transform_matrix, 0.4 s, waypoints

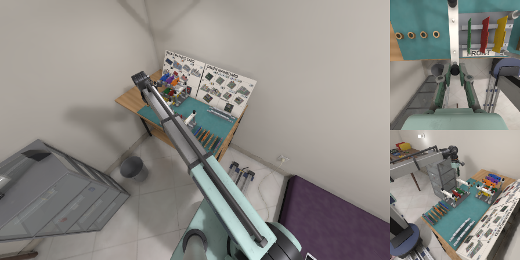R 390 773 196, 16 1 -99, 1 -100 -1, 19. Base. Camera 15 210 826, 47 32 -82, 56 -83 0
matrix: 0.987 0.006 0.159 0.390 0.005 -1.000 0.008 0.773 0.159 -0.007 -0.987 0.196; gripper: 0.019
base: 0.000 0.000 0.000

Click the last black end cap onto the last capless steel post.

matrix: 0.987 0.003 0.158 0.389 0.002 -1.000 0.006 0.773 0.158 -0.005 -0.987 0.188; gripper: 0.016
base: -0.001 0.000 0.000
